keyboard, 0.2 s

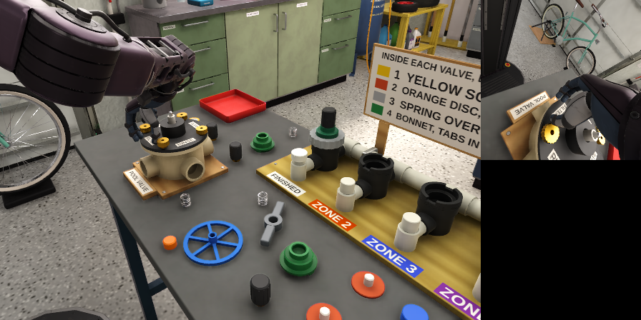R -216 356 673, 0 100 0, -86 0 52, 32, tips 11 19 104, 20 63 105, 6 64 105, -8 33 55, -18 33 50. Base. Camera 471, -2 53 85, 100 5 0

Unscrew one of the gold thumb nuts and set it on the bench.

> d10 s11 z3 thumb 1 0 0
